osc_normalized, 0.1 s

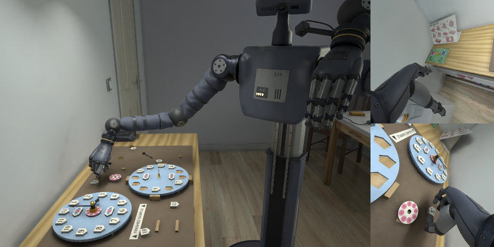R 522 -558 51, 12 -19 -97, 84 54 0, 19, tips 17 23 107, 17 71 108, 6 44 74, -10 40 66, -21 39 59. L 476 268 456, 0 0 -100, -100 0 0, 96, tips 15 12 123, 21 -106 124, 4 -106 125, -13 -107 122, -28 -104 102. Base. Camera 1042 403 607, -71 -64 -30, -66 75 -2

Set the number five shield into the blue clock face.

[0.045, -0.032, -0.010, -0.020, -0.015, -0.012, 0.60, 0.000, 0.000, 0.000, 0.000, 0.000, 0.000, 0.000, 0.000, 0.000, 0.000, 0.000, 0.000, 0.000, 0.000, 0.000, 0.000, 0.000, 0.000, 0.000, 0.000, 0.000, -1.00, 0.000, 0.000, 0.000, 0.000, 0.000, 0.000, 0.000, 0.000, 0.000, 0.000, 0.000, 0.000, 0.000, 0.000, 0.000, 0.000, 0.000, 0.000]
